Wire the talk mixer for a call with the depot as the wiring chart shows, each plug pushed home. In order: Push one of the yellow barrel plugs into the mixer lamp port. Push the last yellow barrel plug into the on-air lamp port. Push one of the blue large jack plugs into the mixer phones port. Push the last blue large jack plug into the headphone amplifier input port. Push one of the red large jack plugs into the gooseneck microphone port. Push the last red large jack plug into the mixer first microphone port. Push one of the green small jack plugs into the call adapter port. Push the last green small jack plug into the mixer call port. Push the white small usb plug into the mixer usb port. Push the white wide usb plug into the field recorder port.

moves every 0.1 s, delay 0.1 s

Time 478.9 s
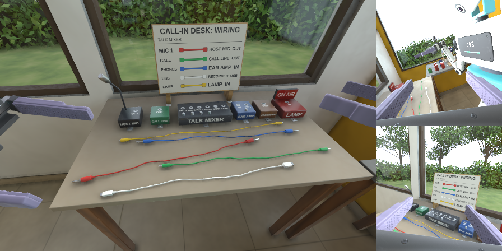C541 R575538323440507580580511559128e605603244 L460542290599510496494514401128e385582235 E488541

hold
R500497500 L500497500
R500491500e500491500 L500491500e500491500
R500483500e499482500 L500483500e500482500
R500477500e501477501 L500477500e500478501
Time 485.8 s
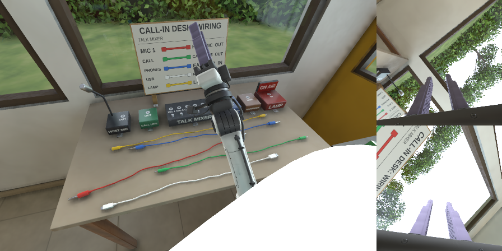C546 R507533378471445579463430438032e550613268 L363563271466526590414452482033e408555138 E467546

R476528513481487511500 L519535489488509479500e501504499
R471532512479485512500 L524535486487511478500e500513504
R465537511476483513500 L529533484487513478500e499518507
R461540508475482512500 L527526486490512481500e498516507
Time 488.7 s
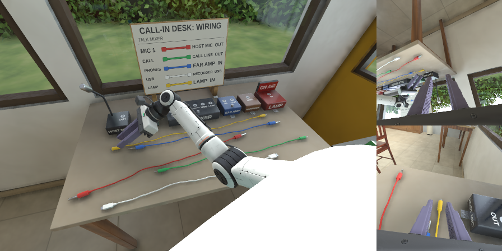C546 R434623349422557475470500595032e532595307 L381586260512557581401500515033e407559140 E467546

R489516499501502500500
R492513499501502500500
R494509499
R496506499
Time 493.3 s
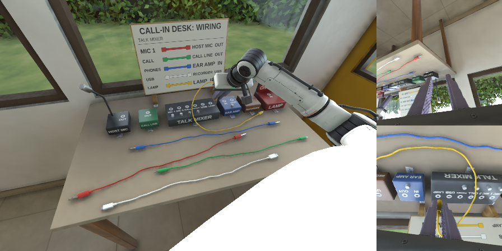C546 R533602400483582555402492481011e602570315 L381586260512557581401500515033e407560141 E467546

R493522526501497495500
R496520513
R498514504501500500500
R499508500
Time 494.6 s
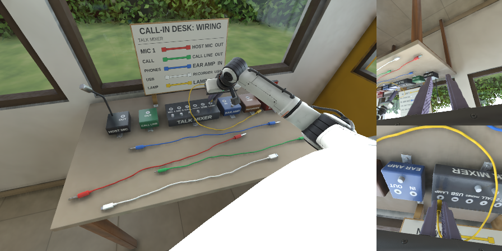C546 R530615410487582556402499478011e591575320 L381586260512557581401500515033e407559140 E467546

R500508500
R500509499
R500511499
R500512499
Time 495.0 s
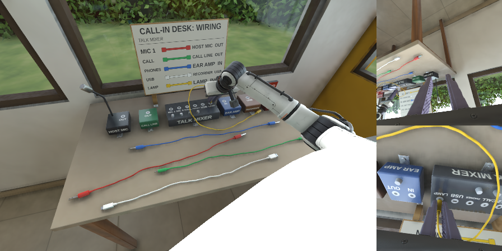C546 R530616410487581557402499478011e591576320 L381586261512557581401500515033e407560141 E467546

R500513499
R500514499497500499500
R500515499
R500513498
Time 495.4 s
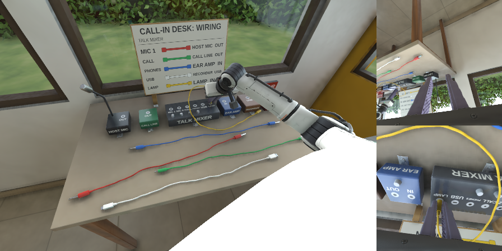C546 R530617411487581557402499478011e591576319 L381586261512557581401500515033e407560141 E467546

R500512498
R500514498
R500515498496499499500
R500516498
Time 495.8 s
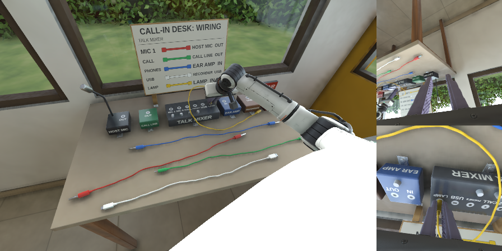C546 R530617411487581558402499478011e591577320 L381586261512557581401500515033e407560141 E467546

hold
hold
R500510498
R500504499
R500502499
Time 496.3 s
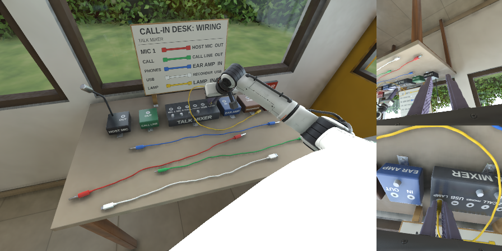C546 R530617410487581556402499478011e590576320 L381586261512557581401500515033e407560141 E467546

hold
hold
R500502499499500500521
hold
hold
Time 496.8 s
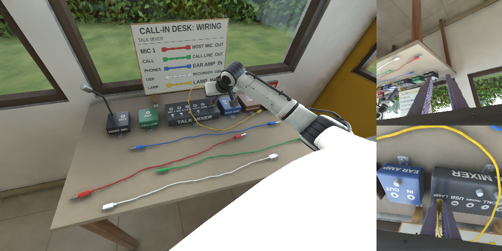C546 R530617410487582555402499478011e590576320 L381586260512557581401500515033e407559141 E467546

hold
hold
hold
R500498499
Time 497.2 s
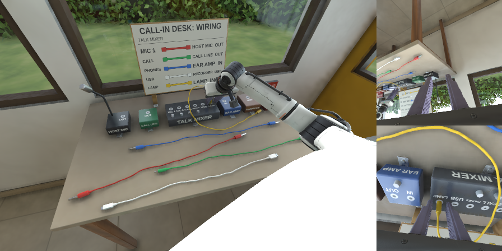C546 R530618410487583555402499478032e590576320 L381586260512557581401500515033e407559141 E467546

R501494496
R503488490
R504481483
R507477474501498498500
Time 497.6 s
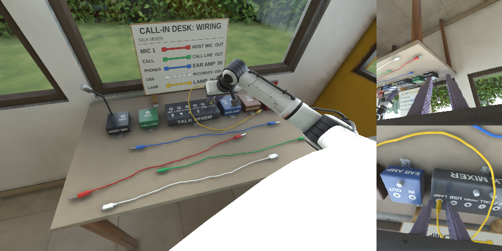C546 R531614407487583555403499478032e592575319 L381586260512557581401500515033e407559140 E467546

R509480465502494494500
R511484463504489488500
R512490466506483482500
R514494472507480477500
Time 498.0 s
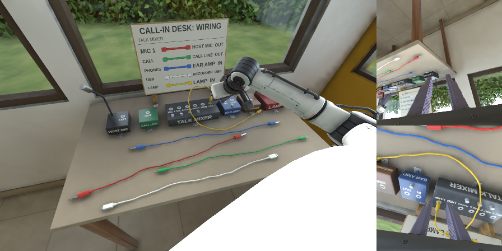C546 R535606392491581558407513466032e602569315 L381586260512557581401500515033e407560141 E467546

R519496476506479475500
R524498482505479474500
R528500489503480473500
R531500497502480473500
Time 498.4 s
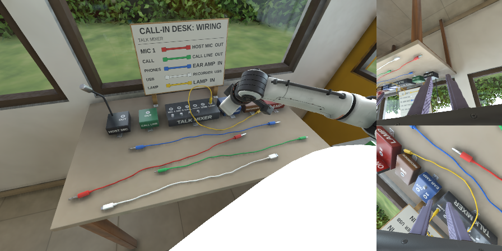C546 R546604382503576565439553441032e614554312 L381586261512557581401500515033e407560141 E467546

R532501502501481472500
R531501506500482472500
R530502508499482472500
R529502509497483471500
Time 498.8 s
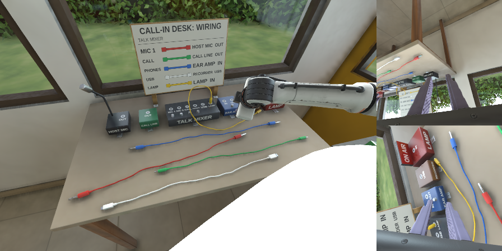C546 R558604384514572568479569431032e617545310 L381586260512557581401500515033e407560140 E467546

R528502510496484471500
R527502511495484471500
R527503510493484470500
R525505510492485470500
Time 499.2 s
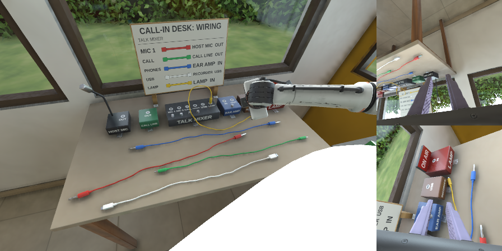C546 R570606388528567569528563427032e617543310 L381586260512557581401500515033e407560140 E467546

R524508511490485470500
R523511512489486471500
R521514512488487471500
R518518512488488474500
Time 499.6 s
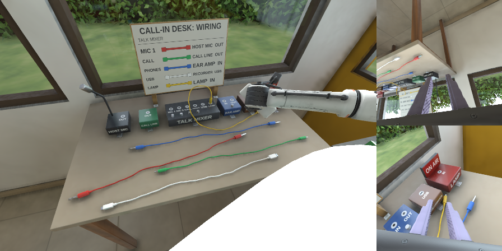C546 R581610394542562566566529431032e616549311 L381586260512557581401500515033e407560141 E467546

R514523512489490479500
R511523511492494486500
R507520508497498494500
R504513504500499498500
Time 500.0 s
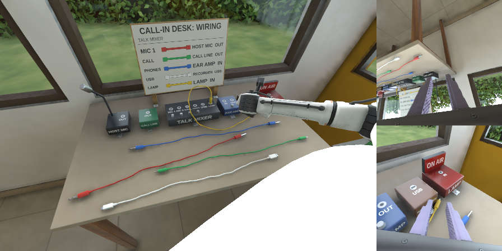C546 R587619399551558563578500437032e611558313 L381586260512557581401500515033e407559140 E467546

hold
hold
hold
hold
R500500501500503501500
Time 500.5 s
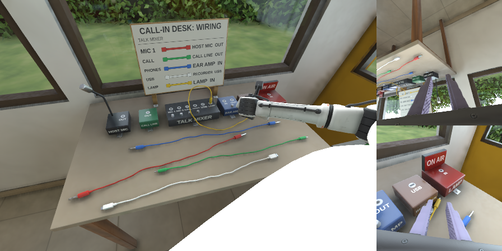C546 R588621399551557564578499438032e610560313 L381586260512557581401500515033e407559140 E467546

R501499501500507501500
R501499501500512500500
R501499500500515500500
R501499500501513500500
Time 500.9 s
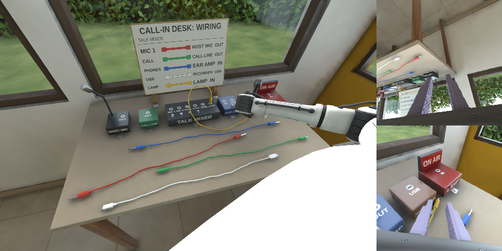C546 R588621400557558558571500430032e606564315 L381586260512557581401500515033e407560141 E467546

R501499500501508500500
hold
R500500500500501500500
hold
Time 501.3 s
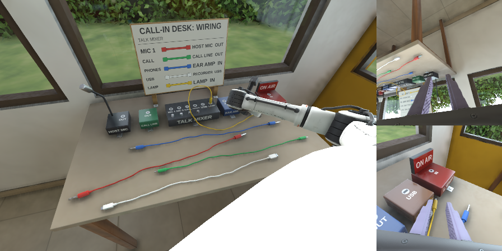C546 R588621400564558550562500421032e601569317 L381586260512557581401500515033e407560140 E467546

hold
R495501498500501500481
R489502496500503500500
R481506494500506500500
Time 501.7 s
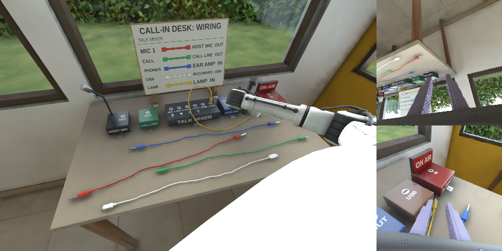C546 R587621399565558550561500421032e600569317 L381586260512557581401500515033e407560141 E467546

R476510492500508499500
R482513494500506499500
R493514498
R500512501
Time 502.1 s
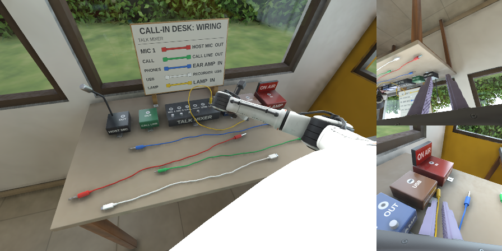C546 R579625396569558543553500415013e590576320 L381586260512557581401500515033e407559140 E467546

R500511500500500500500
R500507500
R500504500
R500502498
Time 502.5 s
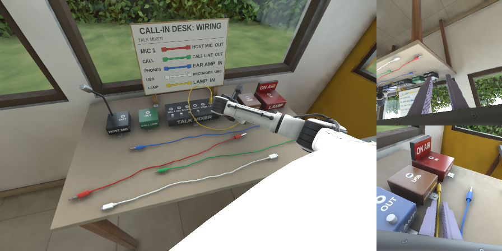C546 R579630396570557543552500415013e588578320 L381586260512557581401500515033e407559140 E467546

R501501495
R502500491
R504500486
R504500483
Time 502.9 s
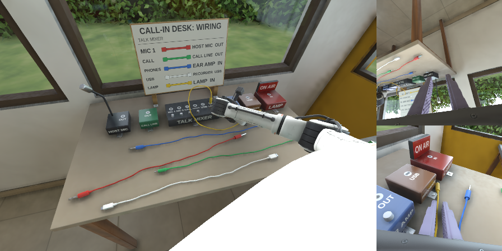C546 R579630394570557543553500415013e590578319 L381586260512557581401500515033e407559140 E467546

R504500482
R503500487
R502500492
R502500496
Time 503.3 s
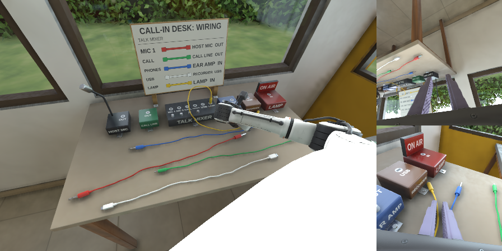C546 R581630387569557543553500415013e595577316 L381586260512557581401500515033e407560141 E467546

hold
R500500500
hold
hold
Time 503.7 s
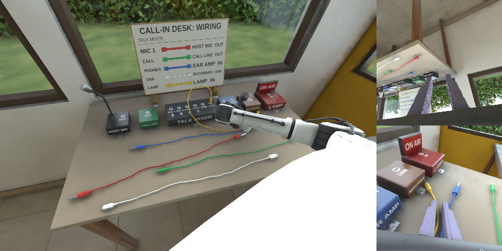C546 R581630386570557543553500415013e595577316 L381586260512557581401500515033e407560140 E467546

hold
hold
R500494500500500500519
R501487502500499500500
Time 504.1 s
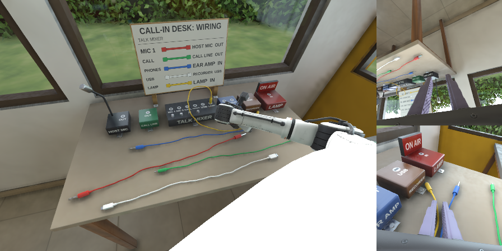C546 R581630386570557543552500415013e595576316 L381586260512557581401500515033e407560140 E467546

R507483508500492500500
R512483513500486500500
R514487516500484500500
R513492516500485500500
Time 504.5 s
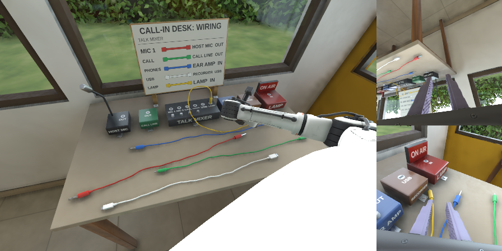C546 R584623390565557551562500421032e602570315 L381586260512557581401500515033e407560140 E467546

R510496513500490500500
R506498508500495500500
R503499504
R501500501500499500500
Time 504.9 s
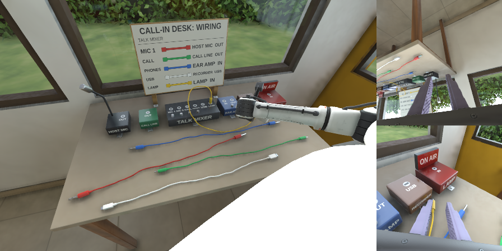C546 R588621395556557560573500432032e610562313 L381586260512557581401500515033e407560140 E467546

hold
hold
R494500499499503500500
R489500499499506500500
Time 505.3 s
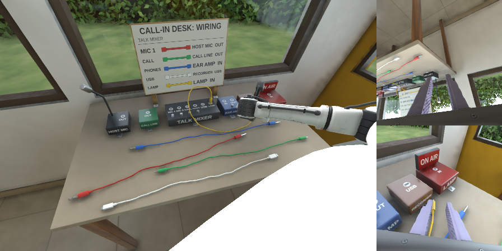C546 R589621395555557561574500433032e610561313 L381586260512557581401500515033e407560140 E467546

R488500499500507500500
R489500499500505500500
R494500499500503500500
hold
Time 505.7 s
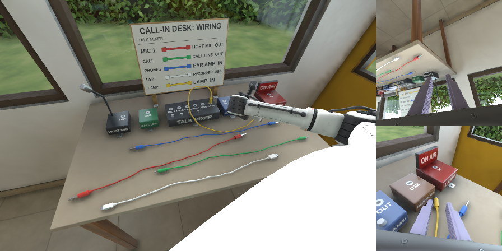C546 R584621395560558555568499427032e604568315 L381586260512557581401500515033e407559140 E467546

R500500500
hold
R500500500500499500489
R502502501500497500500
R503504503501494500500
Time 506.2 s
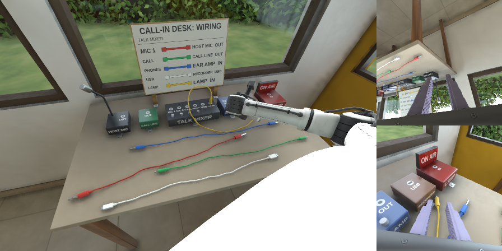C546 R583621395560558555568500426032e603568315 L381586260512557581401500515033e407559140 E467546

R505507505501492500500
R507510507500491501500
R508513510500492501500
R509514511500493500500
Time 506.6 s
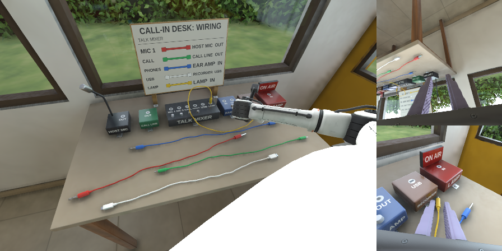C546 R586624397554557562575500434021e608564313 L381586260512557581401500515033e407560140 E467546

R508513510
R507510508500498500500
R503506505
R504505504
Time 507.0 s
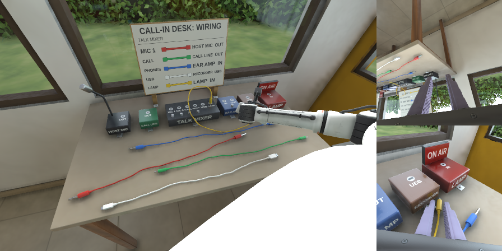C546 R589629401549557565580500439021e609564312 L381586261512557581401500515033e407560141 E467546

hold
hold
R504505504500501500479
hold
hold
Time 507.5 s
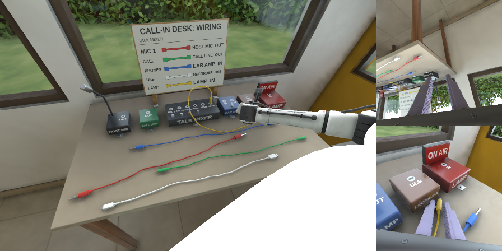C546 R589629402548557566580501440021e610563313 L381586261512557581401500515033e408560141 E467546

hold
hold
hold
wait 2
R504496498500501499500
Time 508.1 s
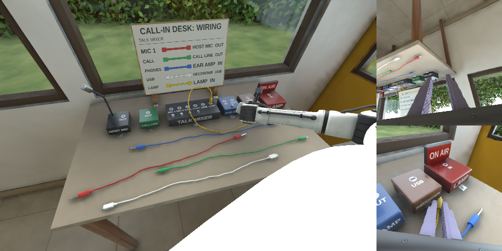C546 R588629402548557567580502441012e610563312 L381586261512557581401500515033e408560141 E467546

R502486494501500501500
R500474490503502506500
R502468487505506511500
R506471487508510518500
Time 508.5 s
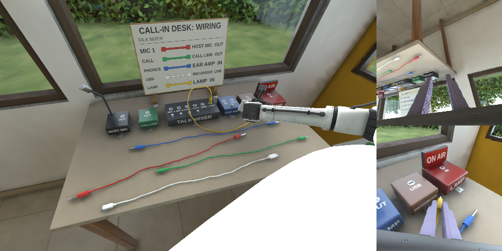C546 R589623399547557567580506440012e613557311 L381586260512557581401500515033e407559140 E467546

R508474490511513524500
R509476492511515527500
R510479494511516528500
R513481498510517528500
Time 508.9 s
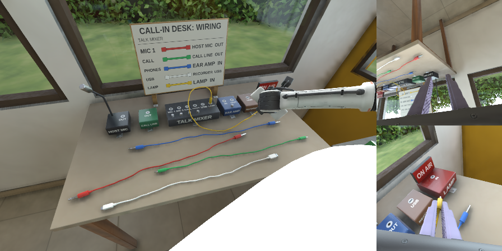C546 R592611395539562569560540430012e619535308 L381586260512557581401500515033e407560141 E467546

R515482501509518528500e502461485
R517485504508518528500
R518488508507518527500
R519491511506519527500
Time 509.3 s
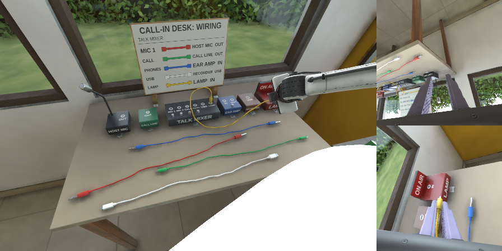C546 R598603395529567569517567428012e620516302 L381585260512557581401500515033e407559141 E467546

R518494513505519527500
R517496514505519526500
R516497516504520526500
R513498518503521526500
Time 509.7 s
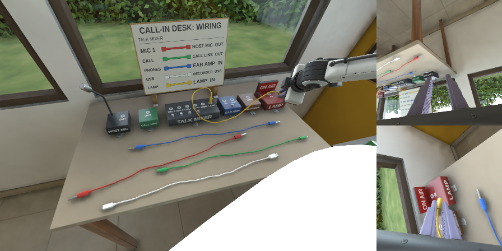C546 R607600401519572567461568438012e621513298 L381585260512557581401500515033e407559141 E467546

R511499520502521526500
R508500521502521525500
R505500522501522525500
R502501523500523525500
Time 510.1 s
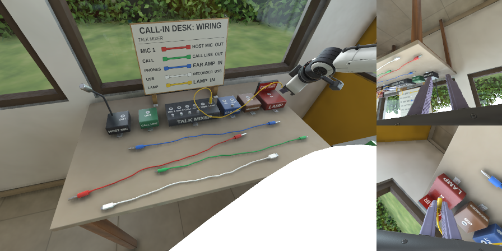C546 R611600409512576564425549456012e622518300 L381585260512557581401500515033e407559141 E467546

R500503524499523524500
R499505526499522522500
R498508527498521520500
R498515524499516515500
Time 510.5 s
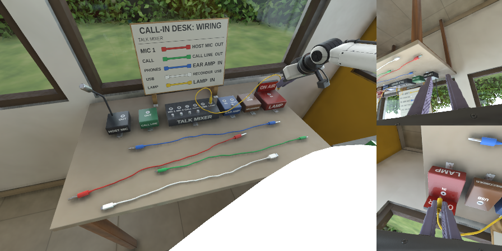C546 R611601420504580560402515486012e620532307 L381585260512557581401500515033e407559141 E467546

R499521519500509508500
R501518511500504502500
R501513504500501500500
R501507500
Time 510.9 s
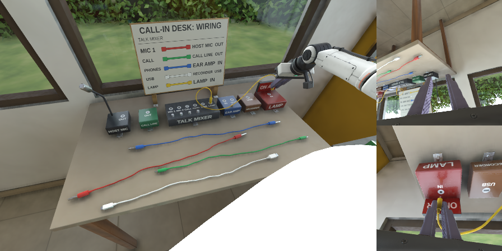C546 R611609428501582557400499503012e613547315 L381585260512557581401500515033e407559140 E467546

hold
hold
R500500500
hold
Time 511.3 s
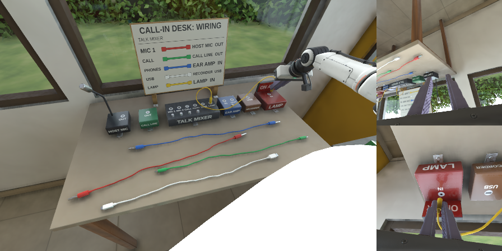C546 R611610428501582558400500502012e613547315 L381585260512557581401500515033e407559140 E467546

R500500500501500500500
R500499500504500500500
R499498500507500500500
R498499500508500500500
R498500500507500500500
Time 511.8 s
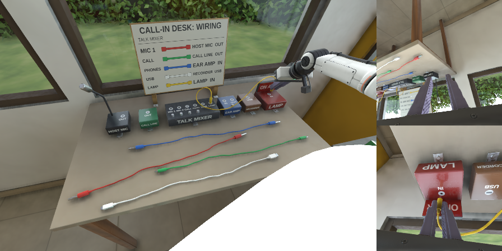C546 R611610428502578562400500503012e615544312 L381585260512557581401500515033e407559141 E467546

R498501500504499500500
hold
R500500500500500500500
hold
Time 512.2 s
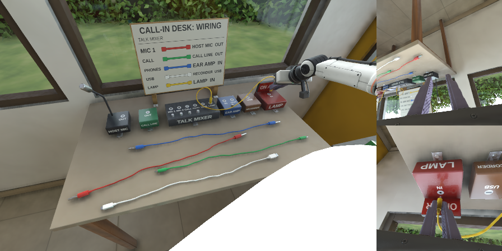C546 R610610428501574567400500502012e617541310 L381585260512557581401500515033e407559140 E467546

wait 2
R499501500
R499506500
R500511500
R500511500
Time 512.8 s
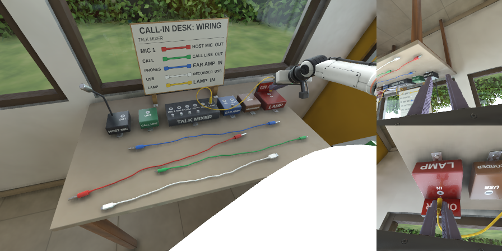C546 R610611428501574567400500502012e617542311 L381585260512557581401500515033e407559141 E467546

R500509500
R500507499
R500509499
R500510499
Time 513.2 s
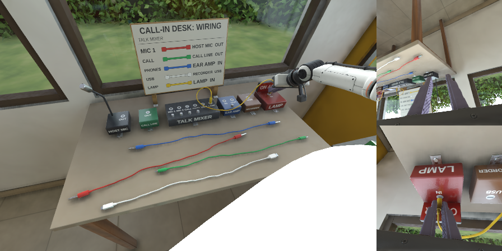C546 R610614428501573568400500502012e617543311 L381586261512557581401500515033e407559141 E467546

R500512499
R500512499
R500513498497500500500
R500514498
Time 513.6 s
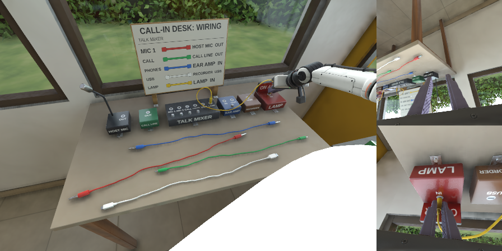C546 R610615429501573569400500502012e617544311 L381586261512557581401500515033e407560141 E467546

R500515498
R500515497
R500515497496500500500
R500512497
